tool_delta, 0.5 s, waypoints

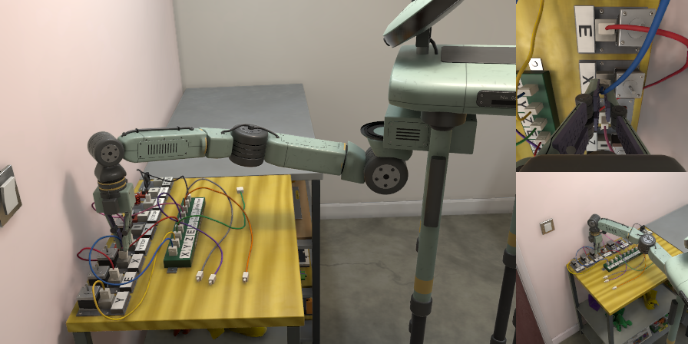R -368 681 1109, 1 100 -1, -100 1 2, 6. Base. Camera 754, -2 42 91, 100 5 0

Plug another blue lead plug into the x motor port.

R499503508499499500502 B500500500
